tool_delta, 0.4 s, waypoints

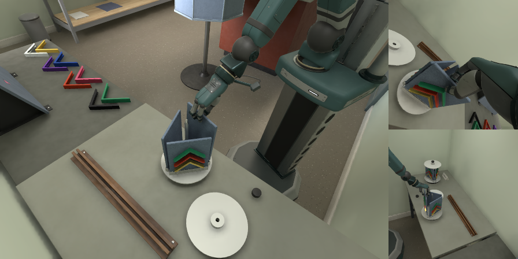R 34 467 467, -20 98 5, -75 -12 -65, 3, tips 16 36 124, 22 54 125, 5 54 125. Base. Camera 706, 2 75 66, 100 -3 0

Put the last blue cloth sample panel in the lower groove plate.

R502503506499500499497t502518493i498488495m500493497 B500500500
